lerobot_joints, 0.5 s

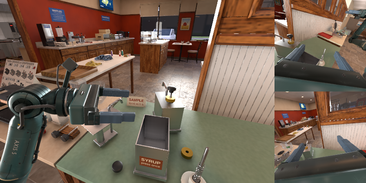R joints 40 68 41 129 -96 90 19, 337 -380 511, 98 20 -7, 20 -98 7, 110. L joints 31 31 1 136 -91 73 -8, 379 97 329, 36 -92 -15, -93 -37 -2, 99. Torso joints 278. Base. Head 11 26. Camera 119 18 497, 88 17 -44, 19 -98 0
{"right_j1.pos": 40.4, "right_j2.pos": 67.5, "right_j3.pos": 40.7, "right_j4.pos": 129.2, "right_j5.pos": -96.1, "right_j6.pos": 89.9, "right_j7.pos": 18.7, "right_grip.pos": 100, "left_j1.pos": 30.9, "left_j2.pos": 31.1, "left_j3.pos": 1.0, "left_j4.pos": 136.3, "left_j5.pos": -91.1, "left_j6.pos": 72.7, "left_j7.pos": -8.4, "left_grip.pos": 90, "t1.pos": 278.2, "forward.pos": 0.0, "left.pos": 0.0, "turn_left.pos": 0.0, "pan.pos": 11.2, "tilt.pos": 26.3}

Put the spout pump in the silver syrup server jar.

{"right_j1.pos": 40.3, "right_j2.pos": 67.4, "right_j3.pos": 40.8, "right_j4.pos": 129.2, "right_j5.pos": -96.1, "right_j6.pos": 90.0, "right_j7.pos": 18.7, "right_grip.pos": 100, "left_j1.pos": 42.1, "left_j2.pos": 33.4, "left_j3.pos": -8.9, "left_j4.pos": 135.2, "left_j5.pos": -113.2, "left_j6.pos": 78.1, "left_j7.pos": 12.2, "left_grip.pos": 83, "t1.pos": 278.6, "forward.pos": 0.0, "left.pos": 0.2, "turn_left.pos": 0.0, "pan.pos": 11.2, "tilt.pos": 26.3}
